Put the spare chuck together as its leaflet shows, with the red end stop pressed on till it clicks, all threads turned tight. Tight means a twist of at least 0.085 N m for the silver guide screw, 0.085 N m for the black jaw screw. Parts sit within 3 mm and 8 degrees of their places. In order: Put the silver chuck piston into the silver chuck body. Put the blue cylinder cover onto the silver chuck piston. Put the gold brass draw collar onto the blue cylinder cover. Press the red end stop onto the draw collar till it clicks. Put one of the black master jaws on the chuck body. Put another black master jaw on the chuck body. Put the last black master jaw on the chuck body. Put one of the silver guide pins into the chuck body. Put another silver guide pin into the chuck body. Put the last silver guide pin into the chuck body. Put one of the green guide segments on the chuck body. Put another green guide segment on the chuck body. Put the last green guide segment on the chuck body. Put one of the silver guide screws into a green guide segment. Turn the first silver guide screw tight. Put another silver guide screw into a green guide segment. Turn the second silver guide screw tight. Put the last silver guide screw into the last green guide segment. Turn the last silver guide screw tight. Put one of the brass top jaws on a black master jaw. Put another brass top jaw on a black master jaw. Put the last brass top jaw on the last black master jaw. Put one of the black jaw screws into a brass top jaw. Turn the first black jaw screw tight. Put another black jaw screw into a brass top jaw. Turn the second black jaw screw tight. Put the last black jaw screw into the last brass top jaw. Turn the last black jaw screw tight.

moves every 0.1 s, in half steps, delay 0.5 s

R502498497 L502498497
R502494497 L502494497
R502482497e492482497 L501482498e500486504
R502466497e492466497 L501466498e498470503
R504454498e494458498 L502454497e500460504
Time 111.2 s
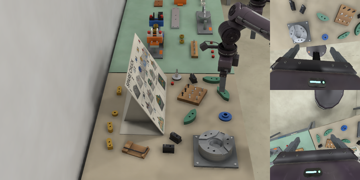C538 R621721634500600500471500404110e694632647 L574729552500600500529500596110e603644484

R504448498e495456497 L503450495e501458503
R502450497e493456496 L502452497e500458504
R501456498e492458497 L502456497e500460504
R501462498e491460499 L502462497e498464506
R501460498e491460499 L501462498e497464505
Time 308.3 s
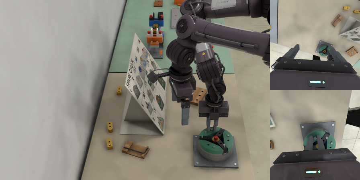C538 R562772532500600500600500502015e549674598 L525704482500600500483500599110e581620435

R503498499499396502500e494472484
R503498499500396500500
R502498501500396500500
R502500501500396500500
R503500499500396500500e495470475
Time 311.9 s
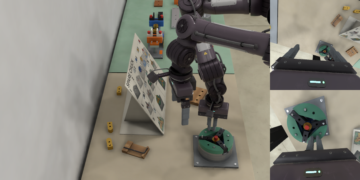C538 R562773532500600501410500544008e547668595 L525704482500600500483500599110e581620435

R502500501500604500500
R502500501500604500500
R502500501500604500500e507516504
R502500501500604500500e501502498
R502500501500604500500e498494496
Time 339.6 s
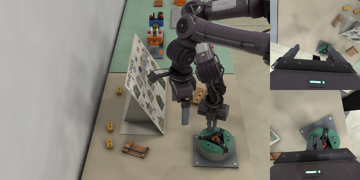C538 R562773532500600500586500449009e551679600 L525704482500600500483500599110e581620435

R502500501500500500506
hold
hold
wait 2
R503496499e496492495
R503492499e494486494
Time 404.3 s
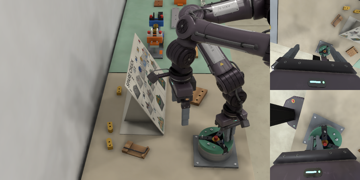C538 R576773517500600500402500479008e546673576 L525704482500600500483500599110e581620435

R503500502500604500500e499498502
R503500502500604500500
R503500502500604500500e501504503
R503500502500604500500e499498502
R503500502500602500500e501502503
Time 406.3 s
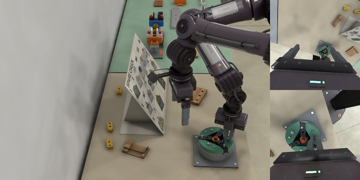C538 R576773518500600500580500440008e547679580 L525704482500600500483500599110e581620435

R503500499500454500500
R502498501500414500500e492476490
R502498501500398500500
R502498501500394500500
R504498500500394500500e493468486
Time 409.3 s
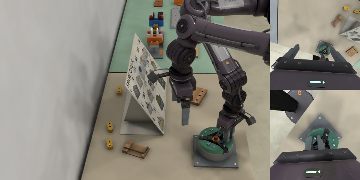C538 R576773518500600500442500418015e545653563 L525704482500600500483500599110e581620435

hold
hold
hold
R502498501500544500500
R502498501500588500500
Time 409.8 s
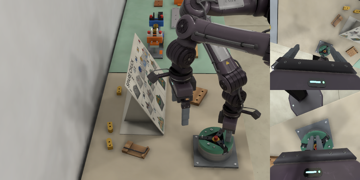C538 R576773518500600500467500406008e545654563 L525704482500600500483500599110e581620435

R502498501500602500500
R502498501500602500500
R502498501500602500500
R502498501500602500500
R502498501499602502500
R502498501500604500500
R502498501500604500500
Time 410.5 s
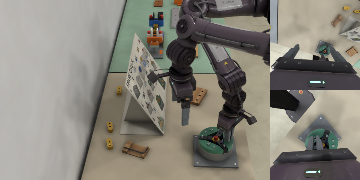C538 R576773518500600500418500443008e544661569 L525704482500600500483500599110e581620435

R502498501502602501500e503524514
R502498501500602500500
R502498501499602502500
R502498501502604501500
R502498501500602500500e505516508
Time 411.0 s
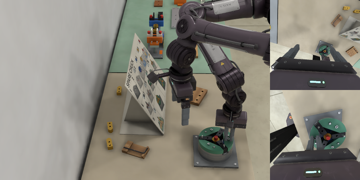C538 R576773518500600500404500529008e545668574 L525704482500600500483500599110e581620435

R502498501500602500500e499498502
R502498501500604500500e499498502
R502498501500604500500e499494497
R502498501500602500500
R502498501502602501500e499502502
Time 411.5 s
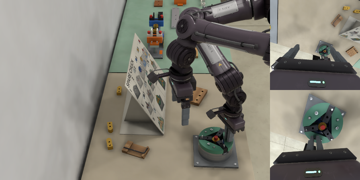C538 R576773518500600500482500598008e547677579 L525704482500600500483500599110e581620435

R502498501500602500500e499492494
R502498501500602500500e499498502
R502498501500604500500e500498500
R502498501500604500500
R502500501500602500500e498494499
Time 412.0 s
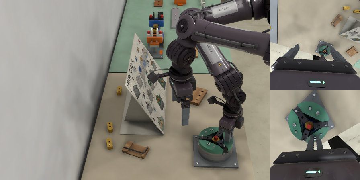C538 R576773518500600500566500575008e547677579 L525704482500600500483500599110e581620435

R502500501500602500500
R502500501500596500510e504514509
R502498501500560500507
R502498501500522500500
R502498501500506500500
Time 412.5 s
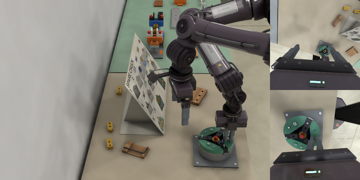C538 R576773518500600500597500476008e546676578 L525704482500600500483500599110e581620435

hold
hold
R502496501500492500500
R502496501500454500500
R502498501500414500500
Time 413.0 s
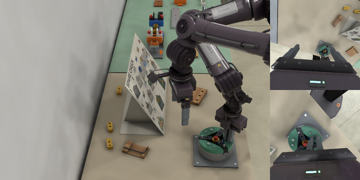C538 R576773518500600500568500427008e547679579 L525704482500600500483500599110e581620435

R503498499500398500500e493470486
R503498502500396500500
R502500501500396500500
R503500499500396500500e495470482
R502498501500396500500
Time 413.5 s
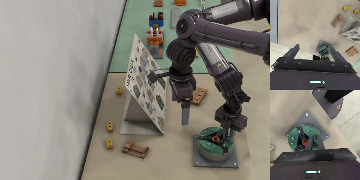C538 R576773518500600500579500438015e547678579 L525704482500600500483500599110e581620435

R502498501500396500500
R502500501500396500500e497468482
R502500501500394500500
R502498501500394500500e501464477
R504498500500396500500
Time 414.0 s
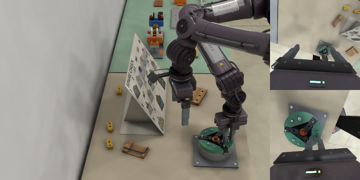C538 R576773518500600500591500542015e545668574 L525704482500600500483500599110e581620435

R503498502500396500500
R502498501498396499500e504462479
R502498501498396499500e504476483
R502498501500396500500e502492494
R502500501500396500500e500498500
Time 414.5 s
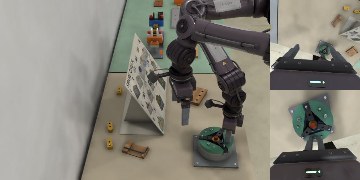C538 R576773518500600500522500598015e544661569 L525704482500600500483500599110e581620435

R501500503500394500500e500496500
R501500503500394500500e498504506
R502498501500396500500
R502498501500396500500e500498500
R503498499500394500500e498502506
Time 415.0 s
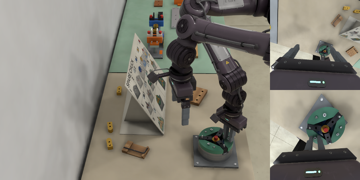C538 R576772517500600500422500563015e545654563 L525704482500600500483500599110e581620435

R503500499498396499500e498502506
R502500501500396500500e498502506
R502500501500396500500e500498500
R502498501500402500485
R502498501500438500500
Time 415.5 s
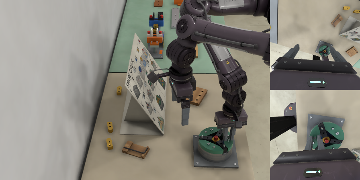C538 R576772518500600501403500477015e545653563 L525704482500600500483500599110e581620435

R502500501500476500500
hold
hold
hold
hold
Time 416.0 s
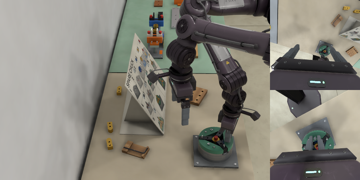C538 R576772518500600500471500404015e546651561 L525704482500600500483500599110e581620435

R502500501500546500500
R502500501500590500500
R502500501500602500500
R502500501500604500500
R502500501499604502500
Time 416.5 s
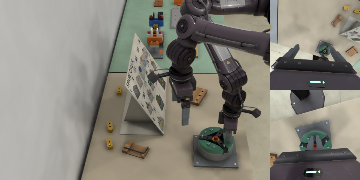C538 R576773518500600500476500403008e546651561 L525704482500600500483500599110e581620435

R502500501499604502500
R502500501500604500500
R502500501500604500500
R502500501500606500500e502524515
R502500501500604500500
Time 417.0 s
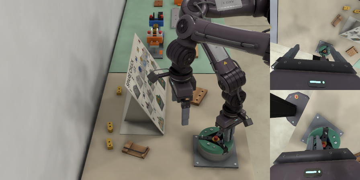C538 R576773518500600500407500463008e544660569 L525704482500600500483500599110e581620435

R502500501500604500500
R500500500500604500500
R500500500500604500500
R500500500500604500500
R500500500500604500500
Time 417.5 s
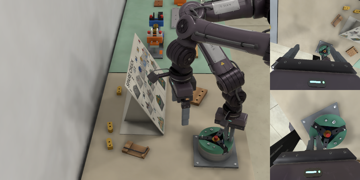C538 R576773518500600500419500559008e545669574 L525704482500600500483500599110e581620435

R502500501500606500500e502502501
R502500501502604501500
R502500501502604501500e498498499
R502500501500604500500e498494499
R502500501500604500500e498494499
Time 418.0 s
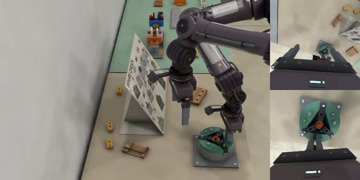C538 R576773518500600500497500600008e546676578 L525704482500600500483500599110e581620435

R502500501500604500500e499496497
R502500501500604500500e501502503
R501500503500604500500e500498500
R502500501500604500500
R502500501500604500500e505518510
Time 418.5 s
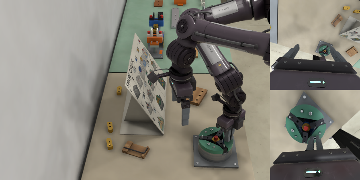C538 R576773518500600500588500547008e546677579 L525704482500600500483500599110e581620435

R502500501500598500510e500498500
R502500501500562500507
R502500501500524500500
hold
hold
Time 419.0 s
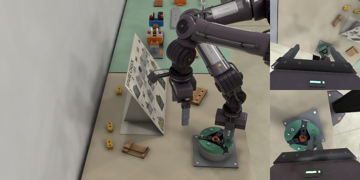C538 R576773518500600500587500450008e547679580 L525704482500600500483500599110e581620435

R502498501
R502496501500492500500
R504496500500454500500e494478491
R504498500500416500500
R502500501500400500500
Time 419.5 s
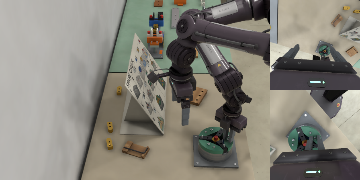C538 R576773518500600500569500428015e547678579 L525704482500600500483500599110e581620435

R502500501500396500500
R502498501500396500500e494466484
R502498501500396500500
R502498501500396500500
R502498501500396500500e497468482
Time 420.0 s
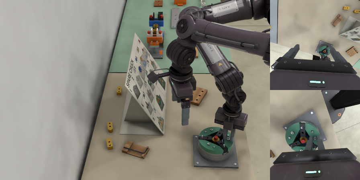C538 R576773518500600500596500474015e546673577 L525704482500600500483500599110e581620435

R503500499499396502500
R503500499500396500500
R502498501500396500500e500464478
R501498503500396500500
R502498501500396500500
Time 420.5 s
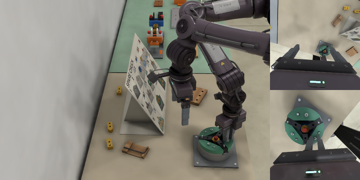C538 R576773518500600501580499560015e545667573 L525704482500600500483500599110e581620435

R503500499500396500500e502482489
R502498501498396499500
R503500502498396499500e501492498
R502500501500396500500e500500500
R502498501500396500500e498506506
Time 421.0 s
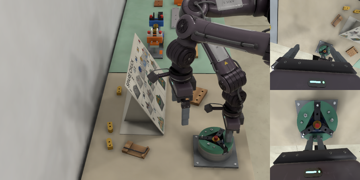C538 R576773518500600501482499598015e545656565 L525704482500600500483500599110e581619435

R502498501500396500500
R502500501500396500500e500500500
R502498501500396500500e498504506
R502498501500396500500e498504506
R502500501500396500500e498500506
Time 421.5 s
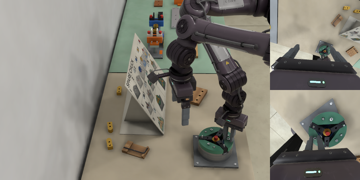C538 R576773517500600500407500537015e545654564 L525704482500600500483500599110e581619435

R502500501500396500500e500494500
R502498501500396500500e500498500
R502498501500404500485e500496500
R502500501500440500500
R502500501500476500500
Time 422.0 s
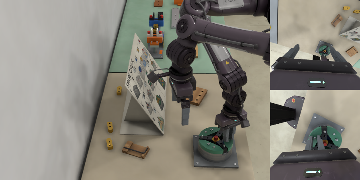C538 R576773517500600500419500442015e545654563 L525704482500600500483500599110e581620435

hold
hold
hold
hold
R502500501500544500500
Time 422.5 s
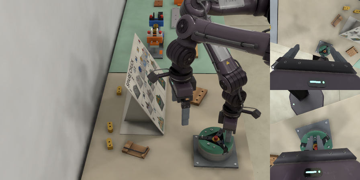C538 R576773518500600500473500404008e545653562 L525704482500600500483500599110e581620435

R502500501500590500500
R502500501500604500500
R502500501500604500500
R502500501499604502500
R502500501499604502500
R502500501500604500500
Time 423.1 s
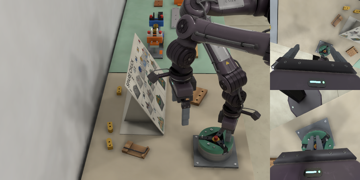C538 R576773518500600501444501417008e545656565 L525704482500600500483500599110e581620435

R502500501500604500500
R502500501500604500500
R502500501500604500500e504526517
R500500500499604502500
R500500500500604500500
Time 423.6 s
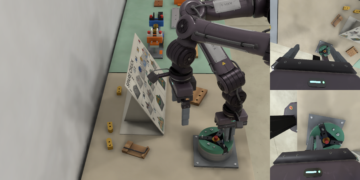C538 R576773518500600500400500494008e544664571 L525704482500600500483500599110e581620435

R500500500500604500500
R500500500499604502500
R500500500500604500500e502504501
R500500500500604500500e498492496
R500500500502604501500e498498499
